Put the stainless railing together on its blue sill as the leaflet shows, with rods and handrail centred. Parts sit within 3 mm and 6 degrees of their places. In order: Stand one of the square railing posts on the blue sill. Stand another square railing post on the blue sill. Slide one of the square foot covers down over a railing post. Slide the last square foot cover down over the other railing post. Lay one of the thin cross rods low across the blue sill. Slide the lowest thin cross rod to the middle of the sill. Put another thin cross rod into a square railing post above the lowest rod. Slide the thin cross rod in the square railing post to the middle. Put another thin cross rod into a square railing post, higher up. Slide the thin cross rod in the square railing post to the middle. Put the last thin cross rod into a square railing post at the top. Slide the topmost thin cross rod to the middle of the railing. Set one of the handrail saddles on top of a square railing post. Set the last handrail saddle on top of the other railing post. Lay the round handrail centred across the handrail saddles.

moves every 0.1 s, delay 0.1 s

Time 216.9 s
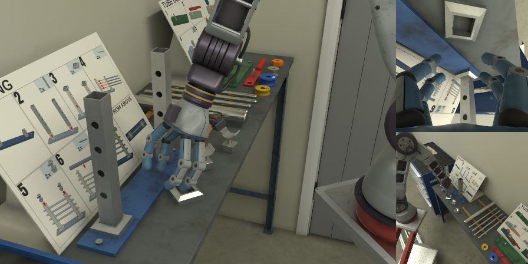C528 R488617428460588474556501417063t518461647i518539647m482539647r482461647e548478424

R509503506499507501500
hold
hold
hold
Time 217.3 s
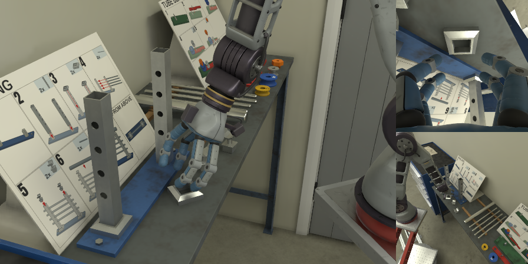C528 R492619431455587478544501410063t518461647i518539647m482539647r482461647e549478426

hold
R500508500
R500516500500500501500
R500519500
R500515500
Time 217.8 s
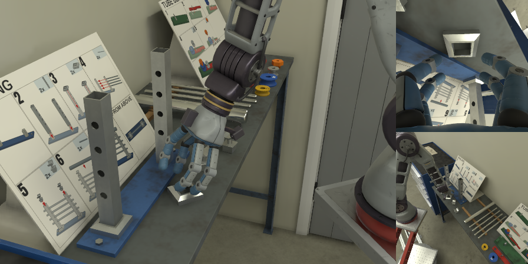C528 R492622431455586478545501410063t518461647i518539647m482539647r482461647e546480428

R500512500
R500509500
R500505500
hold
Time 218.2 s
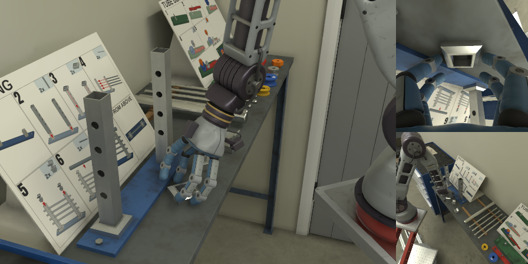C528 R492628431454586478545501410063t518461647i518539647m482539647r482461647e541483431

hold
Rt500502500i500498501m500498500r500502500
Rt500505500i500495501m500495500r500505500
Ri500495500
Rt500505500i500495500m500495500r500505500
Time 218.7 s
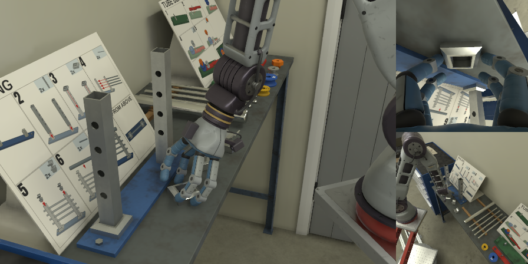C528 R492628431454586478544501410059t518464647i518539647m482536647r482464647e541483431

Rt500506500m500495500r500505500
R499501500i500495500m500495500r500505500
Rt500501500
Rt500511497i500484497m500485496r500515496
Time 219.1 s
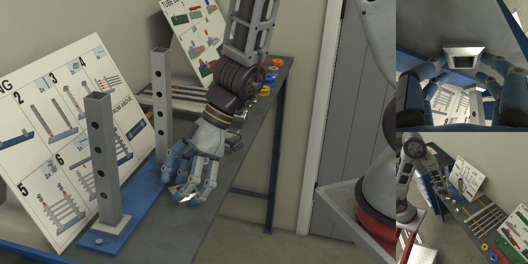C528 R492628431454586478544500410054t518468647i518538647m482531647r482469647e541483431

Rt500522493i500469492m500472490r500528490
Rt500525491i500464489m500470488r500530488
R500499501t500518494i500472493m500487495r500513495
R499487502500499501500t500512497i500479496m500506503r500494503
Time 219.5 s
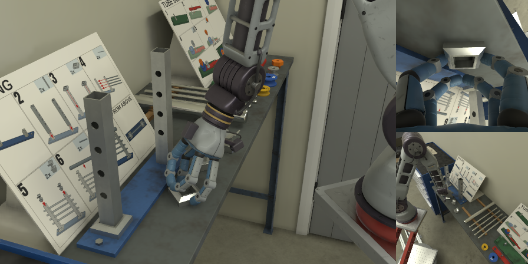C528 R492628431454586478545501410050t518471646i518537646m482506639r482494639e541483431

R499472504500498502500t500507499i500487499m500514506r500486506
R499458508499496506500t500502500i500494500m500519506r500481506
R501450512498493510500i500495500r500485504
R504446513497490512500
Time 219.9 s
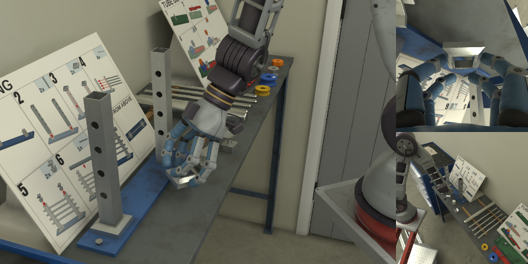C528 R492616433451583475548503412052t518469647i518537647m482521645r482479645e550478428

R507446511497488511500
R508446510497487510500t500507498i500490498m500497499r500503499
R509446509497486509500t500510498i500484497m500491498r500509498
R508446509498484508500t500513497i500480496m500488497r500512497
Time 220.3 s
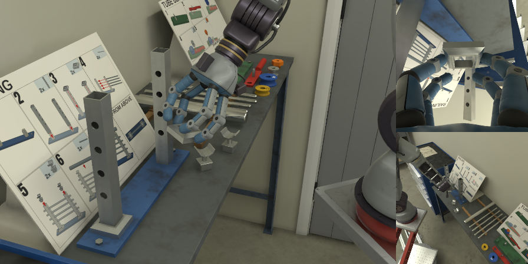C528 R495593437444574463561508421052t518469647i518537647m482524645r482475645e567471422

R507446510499483506500t500514497i500479496m500489497r500511497
R504446512500481503500t500512497i500484497m500497499r500503499
R499447515502480500500t500509498i500487498m500504501r500496501
R489451521505479495500t500507499i500490499m500508503r500492503
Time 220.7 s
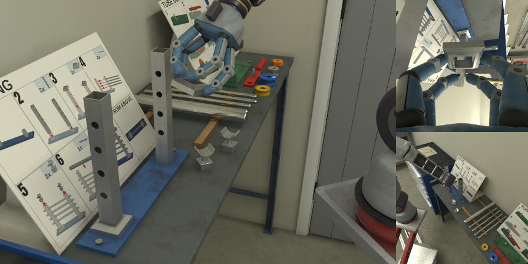C528 R497571441450570450578512439051t518470647i518536646m482514643r482486643e576468417

R479457527508480491500t500505499i500492499m500508503r500492503
R467472531509484488500i500493499m500507502r500493502
R462486531510488488500t500504499i500494499m500505501r500495501
R467502524508493490500i500495500m500504501r500496501
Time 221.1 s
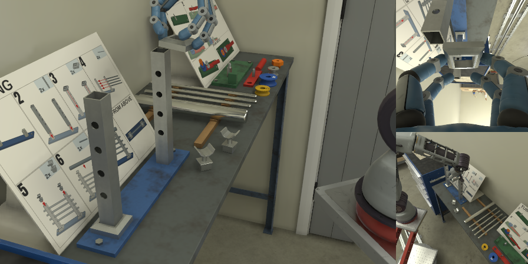C528 R489555453473582449592506461052t518469647i518537647m482523646r482477646e569470421

R479509515505497494500i500493499m500501500r500499500
R490509507t500508499i500488499m500496499r500504499
R496504503501500500500t500509498i500485497m500493498r500507498
Rt500510498m500493498r500507498
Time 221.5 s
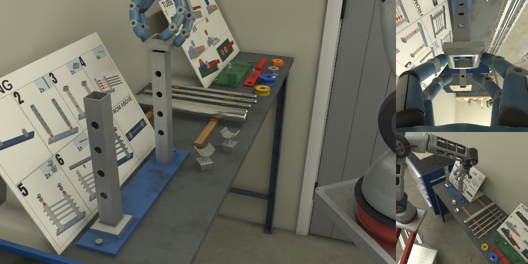C528 R482558459483586453594501466052t518469647i518537647m482523645r482476646e558475428

Rt500508498i500488498m500498499r500502499
Rt500507499i500491499m500503501r500497501
Rt500505499i500493499m500505501r500495501
R500501500t500504499i500494499m500506501r500494501
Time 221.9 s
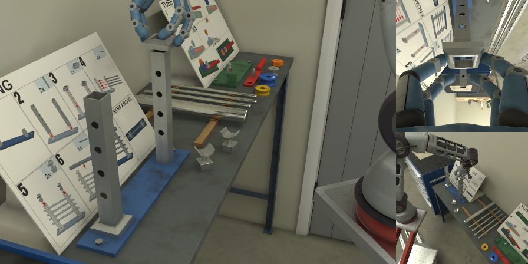C528 R481558459482587453594501466052t518469647i518537647m482521645r482479645e558475428

R500504500498500500500i500495499m500505501r500495501
R499507501497500500500i500493499m500502501r500498501
R499509501t500508498i500488498m500496499r500504499
R500512501499499500500t500512497i500482497m500490497r500511497
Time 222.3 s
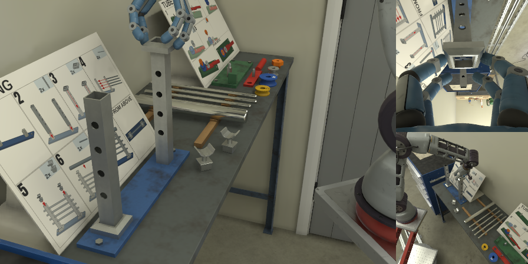C528 R481560459482585451594500466052t518469647i518537647m482526646r482474646e558475430

R500517501498500500500i500481497m500489497r500511497
R500523501497500501500t500511498i500484498m500495499r500505499
R501530501493500502500t500509498i500488498m500502501r500498501
R501536502490500503500t500507499i500490499m500506502r500494502
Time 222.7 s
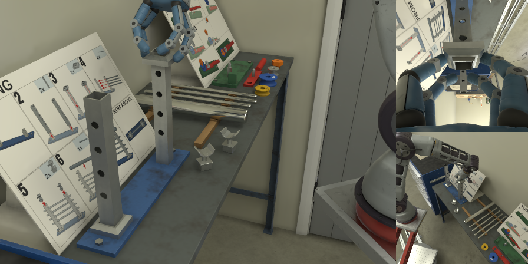C528 R481568459482583448594500467051t518470647i518536647m482516643r482484643e555477432

R500541502492500503500t500505499i500492499m500507502r500493502
R500544501496500502500t500504499i500493499m500506501r500493501
R500546501i500494499m500505501r500495501
R501547500m500504501r500496501
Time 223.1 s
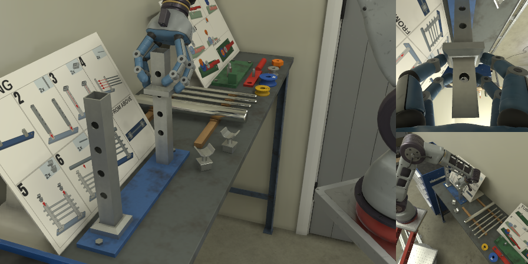C528 R481585460479577440594500467052t518469647i518537647m482523645r482476645e549483441

R500547500t500507499i500490499m500498500r500502500
R500548500t500511498i500484497m500492498r500508498
R500547500t500512498i500482497m500490497r500510497
R500547500t500510498i500485497m500494498r500506498
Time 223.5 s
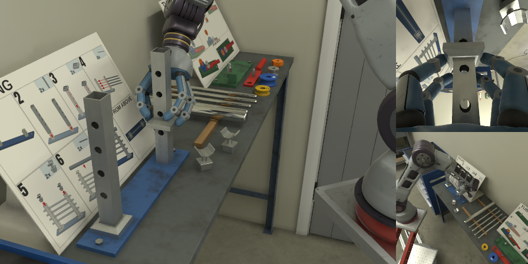C528 R481604460479577440594500467051t518470647i518537647m482521645r482479645e542490448

R500545500t500508498i500488498m500501500r500499500
R500541500t500506499i500491499m500506502r500495502
R501530500t500505499i500492499m500507502r500493502
R500519500t500504499i500493499m500506501r500494501
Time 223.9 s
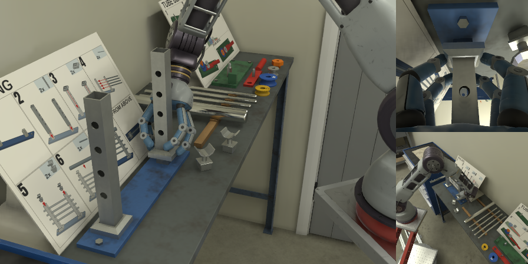C528 R481622460479577440594500467052t518469647i518537647m482520645r482480645e535499455

R500509500i500494499m500505501r500495501
Ri500495500
Rt501506499i500491499m500498500r500502500
Rt501510498i500485498m500492498r500508498
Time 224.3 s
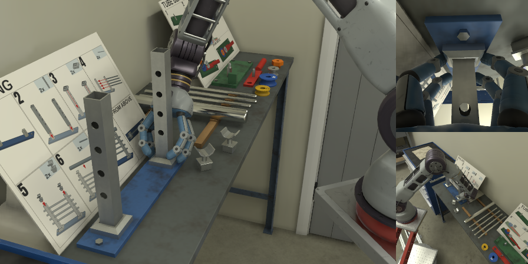C528 R481625460479577440594500467052t518469647i518537646m482526646r482474646e534502457

Rt500509498i500487498r500507498
Rt500503500i500496500m500501500r500499500
Rt500499500i500501500m500506501r500494501
Rm500507502r500493502
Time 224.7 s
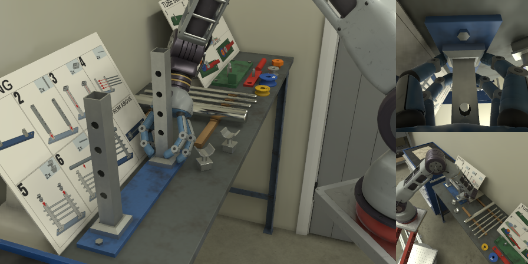C528 R481625460479577440594500467052t518469647i518537646m482521645r482479645e534502457

Rt500498500i500501500m500505501r500495501
Ri500502500m500504500r500497500
Rt500497500i500504500m500505500r500496500
Rt500494499i500508500m500509500r500491500
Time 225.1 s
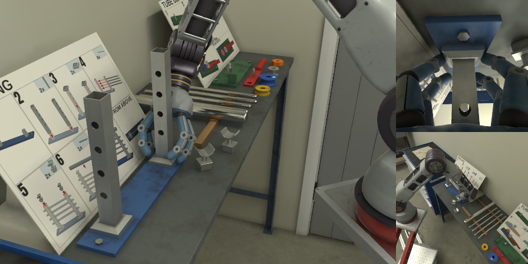C528 R481625460479577440594500467055t518467647i518538646m482527646r482473646e534502457

Rt500495500i500510501m500509501r500490501
Ri500510501m500507501
R500499500i500506500
R502492506502500500500i500498500m500502500r500498500
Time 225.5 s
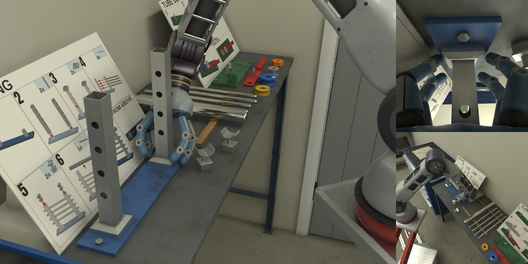C528 R481625460479577440594500467070t518462647i518547647m482536647r482463647e534502457

R504486512505500499500i500495500
R506484517510500497500i500495500
R506486519513500495500i500496500
R507485520515500494500i500496500
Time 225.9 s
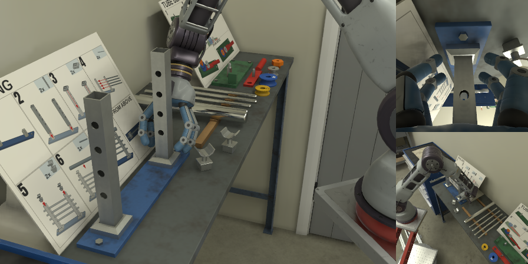C528 R483621465481583448594500467066t518461647i518543647m482538647r482462647e537498455

R506486520515500494500
R505489517513500496500i500497500
R504493512510500497500i500497500
R502495507
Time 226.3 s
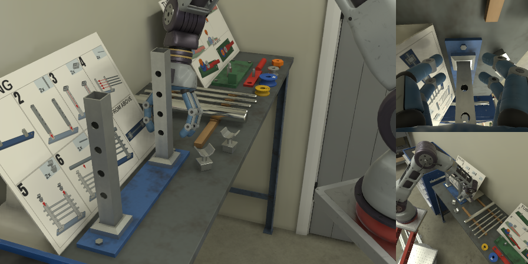C528 R486616473487593465594500467062t518461647i518540647m482538647r482462647e540492449

R501498502502500499500
hold
hold
R503499512501494501500t500502500i500498500m500498500r500502500
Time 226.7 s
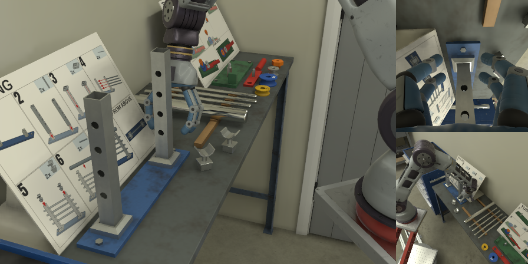C528 R486615474488594468594500466061t518461647i518538647m482538647r482462647e541491447

R508498526502488503500t500505500i500495500m500495500r500505500
R512497540503483504500t500509500i500492500m500491500r500509500
R515496546503480505500t500510500i500489500m500489500r500511500
R516495551503477506500t500511500i500488500m500488500r500512500
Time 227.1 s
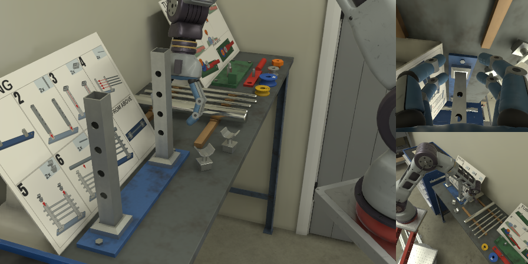C528 R490614486490594469599505484049t518468647i518533647m482532647r482468647e542492452

R517494552504476506500t500511500i500488500m500488500r500512500
R516495551505475506500t500505500i500492500m500493500r500507500
R516496551505474507500t500509498i500489497m500489497r500512497
R516498551504473507500t500502500i500499500m500499500r500501500
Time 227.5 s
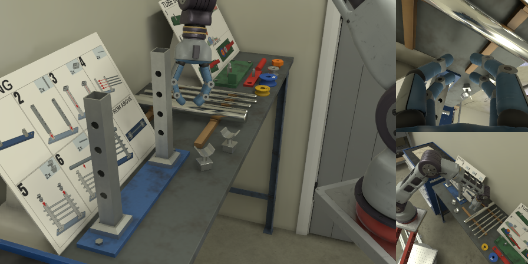C528 R497612507493595471597513519025t518479647i518520647m482520647r482480647e545498461

R516500551505473507500t500503500i500498500m500498500r500502500
R515503551505472507500t500509497i500487496m500487496r500512496
R516505551505472507500t500501500i500500501m500500501r500500501
R516508551505472507500t500504499i500495499m500495499r500505499
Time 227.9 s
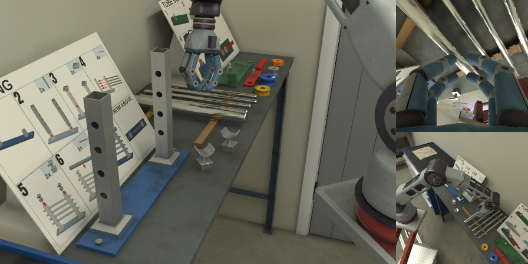C528 R504612528494596474580520556008t518487645i518511644m482511644r482489644e548505471

R515509550505473507500t500496502i500506502m500506502r500494502
R514512549505473507500m500504501
R515513547505474506500
R513512539504479505500i500502501
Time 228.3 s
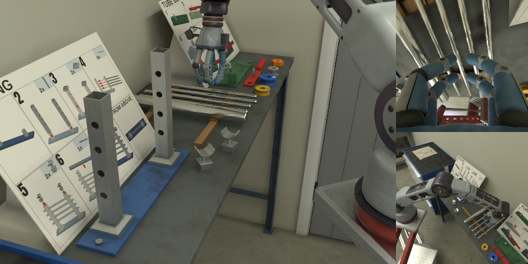C528 R510616549494597478551522583015t518484647i518515646m482515646r482485646e550518482

R509509528503485504500
R504505515502492502500
R501502506501497501500
hold
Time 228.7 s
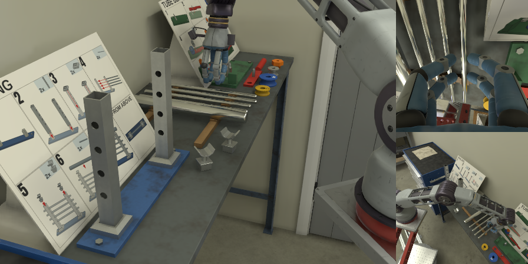C528 R514619559494598480533521592017t518484647i518517647m482516646r482484646e552528489

R500500500
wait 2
R500507500
R500514499
R500517498
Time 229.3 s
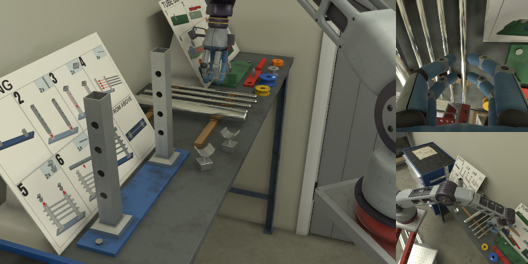C528 R514620559493598480533521592017t518484647i518517647m482516646r482484646e552529489

R500514498501499500500
R499512499
R499509499
R500505499
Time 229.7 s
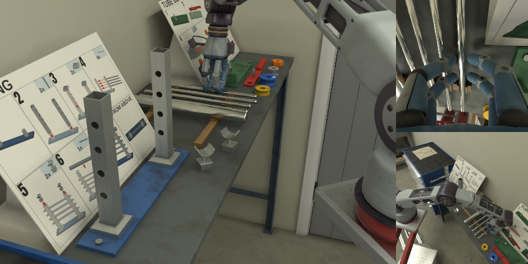C528 R513626559493598481532520592017t518484647i518517647m482516646r482484646e551531490

hold
hold
hold
Rt500504500i500496500m500497500r500503500
Rt500505500i500495500m500495500r500504500
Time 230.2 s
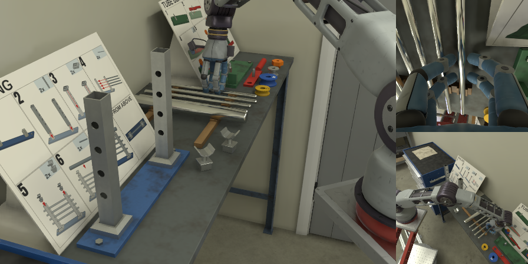C528 R513627558494598481532520592017t518484647i518517647m482516646r482484646e551531490

Rt500505500i500495500r500504500
Rt500501500i500494500m500495500r500504500
Rt500502499i500498499m500499500r500501500
Rt500508496i500489495m500490496r500509496
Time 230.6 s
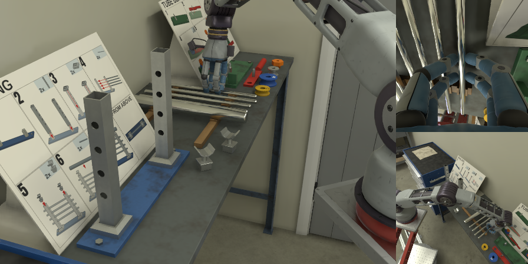C528 R513627558493598481532520592010t518487647i518512648m482512647r482487647e551531490

Rt500515493i500481490m500482491r500518491
Rt500518491i500476487m500476487r500524487
R500494499m500477488r500523489
R499483499500501500500r500522489
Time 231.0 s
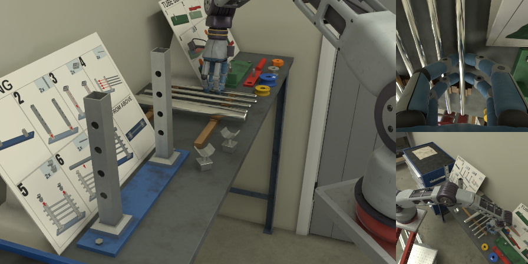C528 R513627558494598481532520592006t518489646i518511646m482511646r482489645e551531490

R497475489500507499500
R493477473501517498500
R489482458501525497500
R487487452502528496500
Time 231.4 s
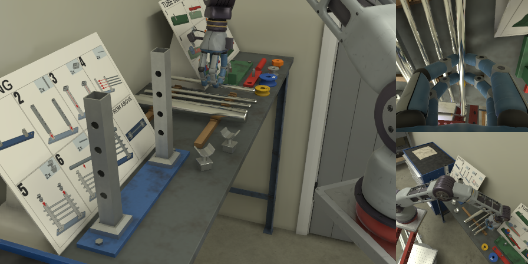C528 R511619551492598483547519586006t518489646i518511646m482511646r482489645e551522485

R487489451502529496500
R488490453502530496500
R489491457501530496500
R489492460501530496500
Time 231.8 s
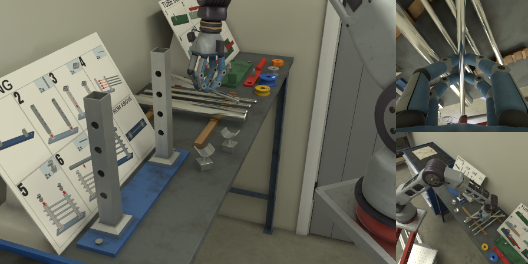C528 R506615532492599489579513560006t518489646i518511646m482511646r482489645e550504471

R490492464501530496500
R491493468502530496500
R492494472502530496500
R493495476502529496500
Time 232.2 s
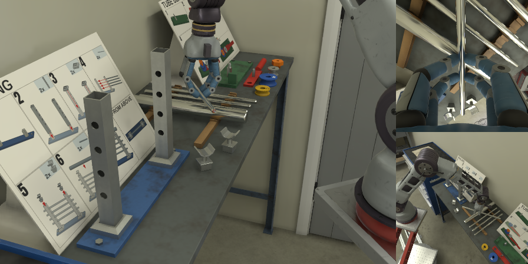C528 R502612518494600495597507522006t518489646i518511646m482511646r482489645e549495460

R494496479501529496500
R495496481501530496500
R495497481501526497500
R494498479501519497500
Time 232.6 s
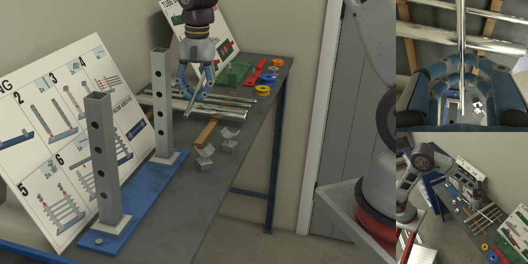C528 R500610509498600499598502480006t518489646i518511646m482511646r482489645e547490453

R493499479501511498500
R493499481501505499500
R495499487
R497500493
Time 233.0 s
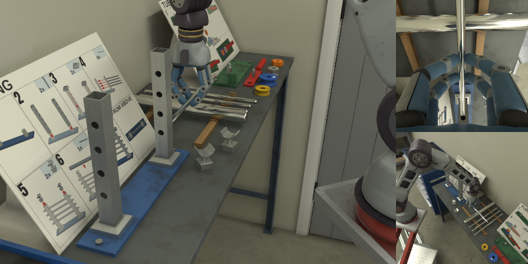C528 R497610501500600501594500466006t518489646i518511646m482511646r482489645e546488448

R499500498
hold
hold
R499500496
R498500493500499500500
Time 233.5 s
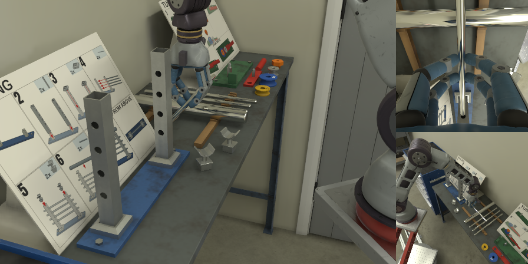C528 R496610500500600500594500467006t518489646i518511646m482511646r482489645e546488447

R497500491
R497500490
R495500486
R494500483
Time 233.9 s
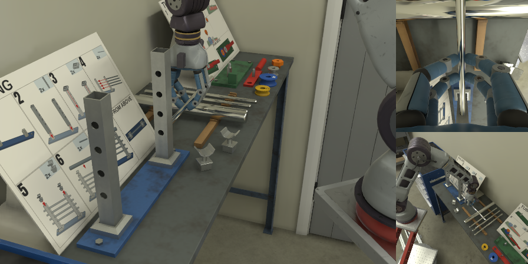C528 R495610496500600500595500467006t518489646i518511646m482511646r482489645e545487445

R493500480
R492500476
R489500469
R488499465
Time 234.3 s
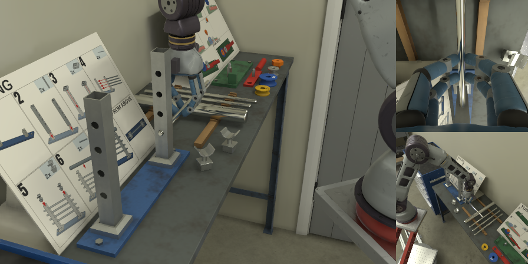C528 R492610487500600501595500467006t518489646i518511646m482511646r482489645e544485441

R489499468
R491499475
R495500485
R498500494
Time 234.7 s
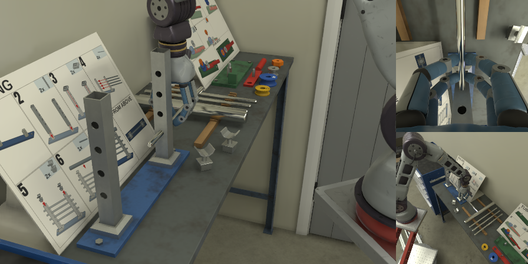C528 R488610475500600501595500468006t518489646i518511646m482511646r482489645e543483435

hold
hold
Rt500508497i500488495m500488495r500511496
Rt500501500i500499500m500499500r500501500
Rt500499500i500501500m500501500r500499500
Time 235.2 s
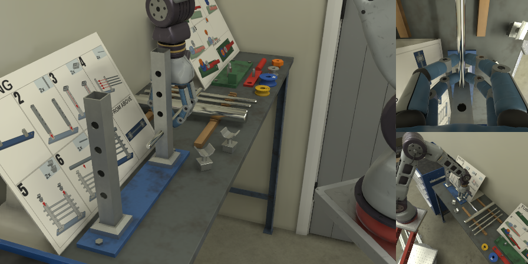C528 R487610474500600500595500467007t518488646i518511646m482511646r482488646e543483434

hold
Rt500499499i500500499m500500499r500500499
R500500500i500501500m500501500r500499500
Rt500497500i500503500m500503500r500498500
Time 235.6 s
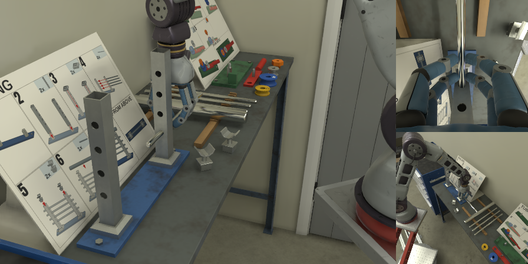C528 R487610474500600500595500467010t518487646i518513646m482513646r482486646e543483434

Rt500498500i500502500m500502500r500498500
Ri500503500m500502500
Rt500499500m500502500
R502501505499500500500
R505503513496501502500r500499500
R509504525494501502500t500499500
